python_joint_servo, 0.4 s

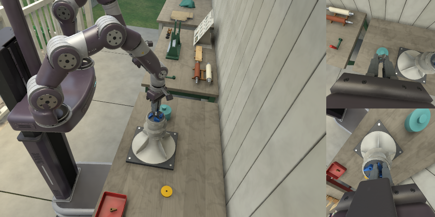R joints -27 35 25 82 0 39 -112, 452 12 282, -1 0 -100, 66 75 -1, 13. L joints 8 -6 42 125 1 -19 166, 421 242 361, 61 9 -79, -3 -99 -14, 17. Torso joints 831. Base. Camera 424 -764 988, 6 74 -67, 100 -1 8
right.servo_j([-0.472, 0.608, 0.428, 1.433, 0.005, 0.680, -1.953])
right.gripper.move(0.013)
left.servo_j([0.142, -0.108, 0.726, 2.183, 0.018, -0.325, 2.899])
left.gripper.move(0.017)
torso.move(0.831)
base.move(0.000, 0.000, 0.000)

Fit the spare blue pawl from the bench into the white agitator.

right.servo_j([-0.472, 0.631, 0.435, 1.422, 0.006, 0.659, -1.954])
right.gripper.move(0.000)
left.servo_j([0.142, -0.107, 0.726, 2.183, 0.020, -0.325, 2.898])
left.gripper.move(0.000)
